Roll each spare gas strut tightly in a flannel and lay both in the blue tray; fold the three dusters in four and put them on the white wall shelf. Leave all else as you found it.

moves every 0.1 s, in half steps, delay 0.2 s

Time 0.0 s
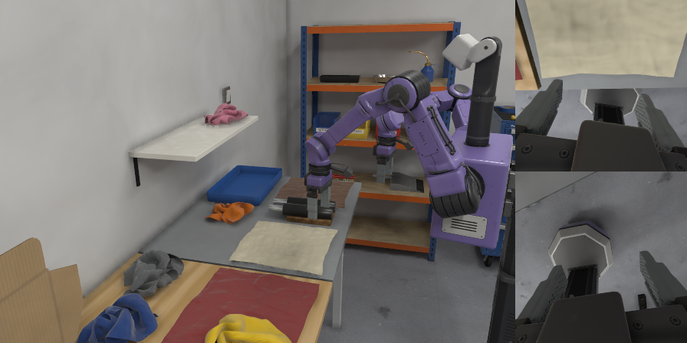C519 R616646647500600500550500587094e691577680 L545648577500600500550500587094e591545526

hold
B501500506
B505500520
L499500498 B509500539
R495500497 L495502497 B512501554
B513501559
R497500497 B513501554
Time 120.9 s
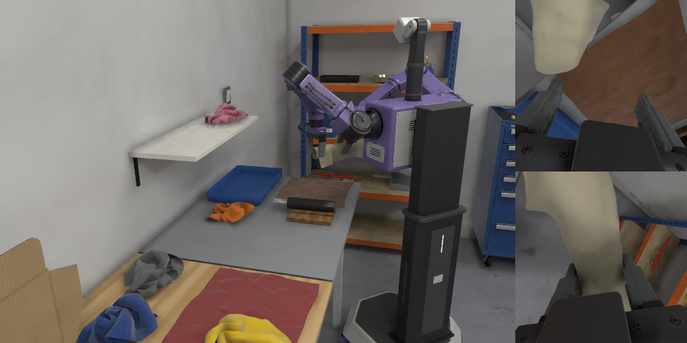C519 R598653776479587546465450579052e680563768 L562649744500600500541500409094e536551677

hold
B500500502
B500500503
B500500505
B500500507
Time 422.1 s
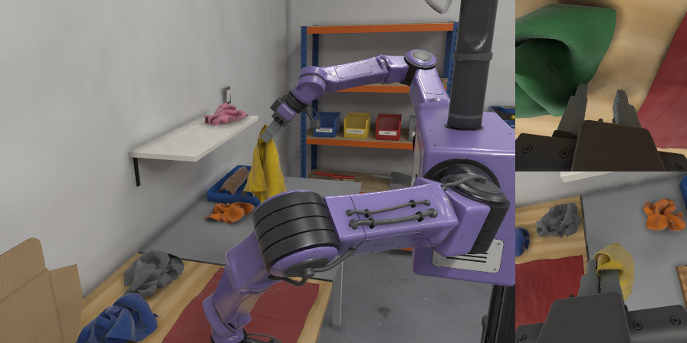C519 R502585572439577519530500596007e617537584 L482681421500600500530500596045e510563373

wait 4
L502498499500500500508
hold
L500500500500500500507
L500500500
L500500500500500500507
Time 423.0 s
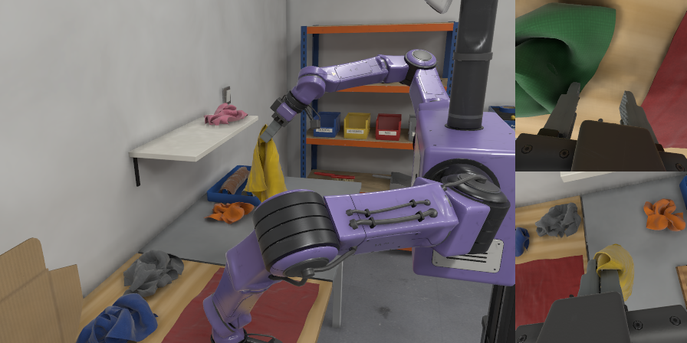C519 R502585572439577519530500596007e617537584 L483681421500600500530500596060e510563373

hold
L500500500500500500508
hold
hold
hold
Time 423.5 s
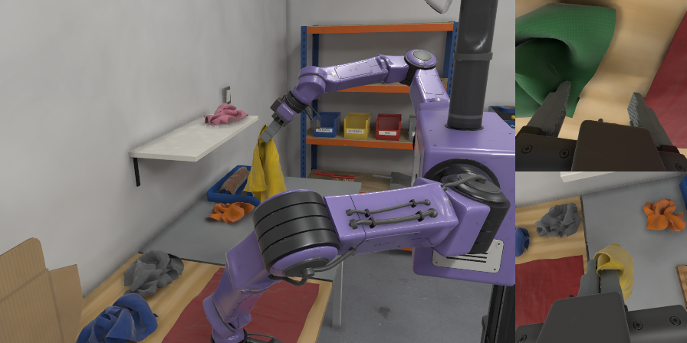C519 R502585572439577519530500596007e617537584 L482681421500600500530500596075e510563373

R504508480500502500500e495504504 L500496500500500500497
R508514458500506500500e489506503 L500492500500500500496e500500492
R512520442500508500500e483506505 L501484502500500500497
R511520440500508500500e478504503 L499478502
R512520442500508500500e476504503 L498466507500500500497
R510520445500506500500e474506504 L498456513
R512520448500506500500e474506504 L499444517500500500497
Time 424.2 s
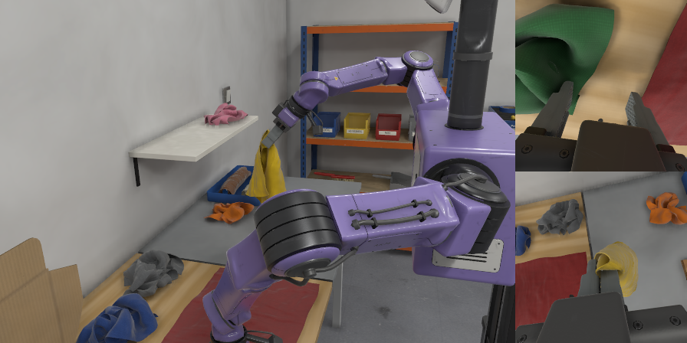C519 R504587564440577521533500594007e614538585 L482679422500600500530500596069e511562372

R512520450500506500500e471506502 L498438521
R511524459498506501500 L495436525500500500497
R509528466498506501500 L491440532
R506536486500508500500 L480446546502500508497
R503544503499510498500 L472454561505500517500
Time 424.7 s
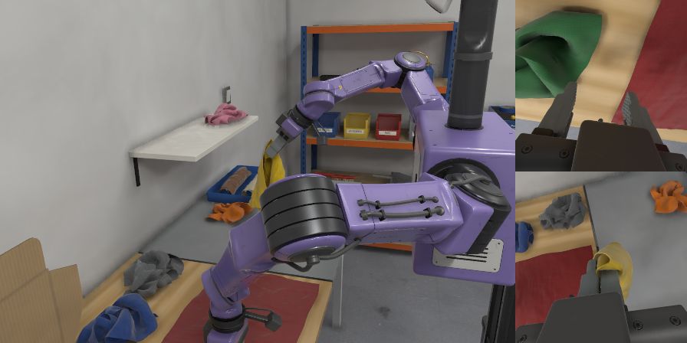C519 R506592553441577524538500593007e608539585 L482668425500600501529500596060e512556371

R500554521499512498500 L464460574508500525497e491478534
R499560532499512498500 L462466581509500529500e488482543
R500566540499512498500 L460470581509500529497e487484548
R497566545499512498500 L459474577509500529500e488486550
R497568551498512499500 L461480570508500525497
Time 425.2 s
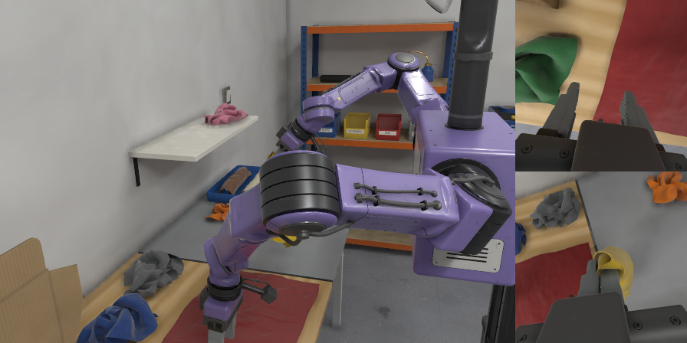C519 R507602554443577528544500590006e605539585 L476658438488599504529500596054e511551377

R497570557498512499500 L463486564506500521500
R496572564498512499500 L467492556507500517497
R496574568499512498500 L469496549505500517500
R496572570499512498500 L468498545505500517497
R496572568499512498500 L470498545505500517500
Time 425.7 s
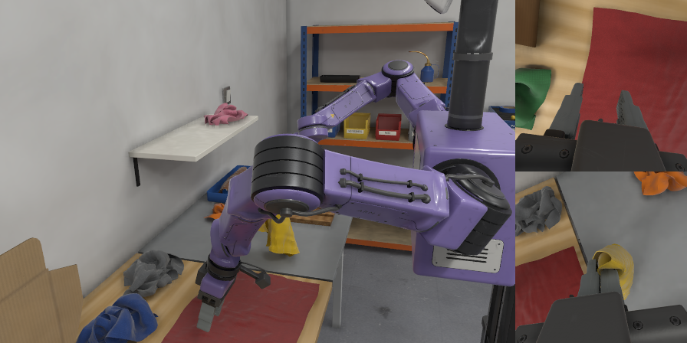C519 R506616565447578532552500586006e603545588 L468654452471595509529500596045e509549387

R496572570499512496500 L468496545505500517497e491512532
R496574570499512496500 L470496547507500517500
R494574571499512498500 L468498545507500517497
R496574570499512498500e485532507 L470498545505500515500
R496572568498512499500 L470498545505500515497
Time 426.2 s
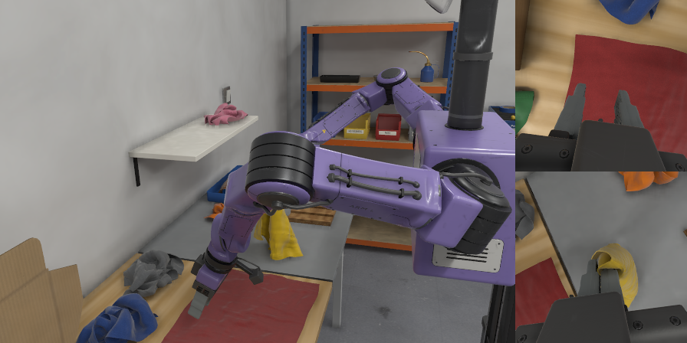C519 R505632580451580536559500581006e601550589 L461653462460591512529500596039e507550395

R496570568498512499500 L470500545505500515500
R494566569498510499500 L470502545505500515497
R495564566499510498500 L471504542504500513500
R495562566499510498500 L472506540504500513497
R494560564497510497500 L472508538504500513500
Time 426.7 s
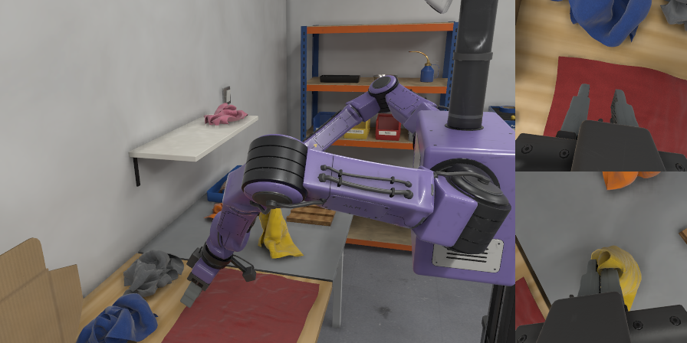C519 R504647594456581538565500576006e596557590 L455653472450585515529500596030e506553403

R494558564497510497500 L472510540503502511497
R494556564498510499500 L472508540503502511500
R494558564499510498500 L472510540503500511497
R494558564498510499500 L474508539503500511500
R494556562498508499500 L476508537503500511497
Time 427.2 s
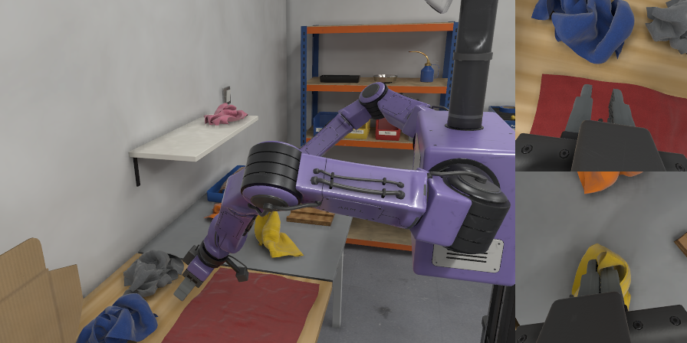C519 R502660608460583540571500571006e589562589 L449655480443580518530500596024e505558410

R494554564498508499500 L478506532505500511500
R496552564499508498500 L484506524505500509497
R496548564499510498500 L488504516
R496546562498510499500 L494502508501500502497
R497542559498510499500
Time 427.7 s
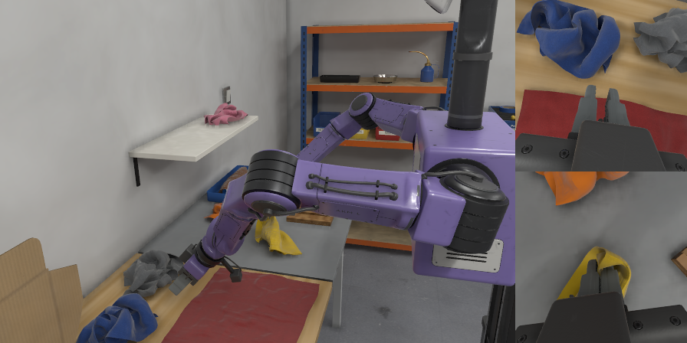C519 R501672622464584541575500566006e581569587 L444657488437575520529500596015e505563417

R498528540 L500500500500500500497
R501514523
L500500500500500500497
Le498506494
L500498500500500500507
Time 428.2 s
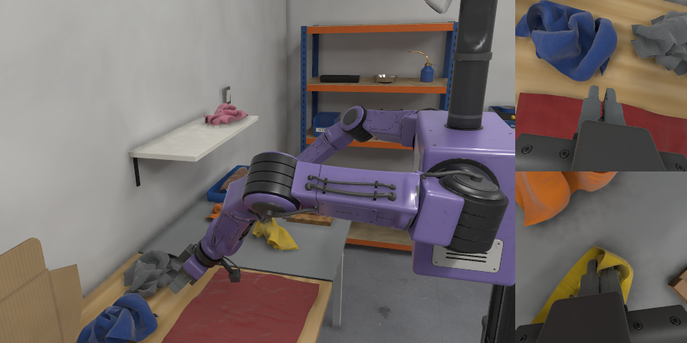C519 R500680633467585542579500562006e576578584 L443657489436574520529500596008e505564418

hold
hold
hold
R500500500500500500509
hold
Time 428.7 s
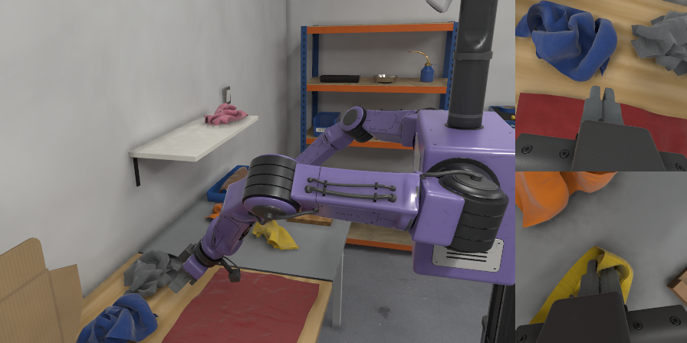C519 R501680633467585542579500562006e576578584 L443657489436574520529500596005e505565417

hold
hold
hold
hold
hold
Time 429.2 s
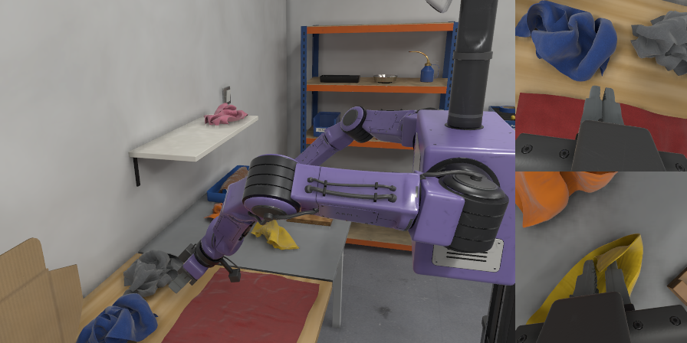C519 R500680633467585542579500562015e576578583 L443657489436574520529500596005e505565417

hold
R499498498500500500515
hold
hold
hold
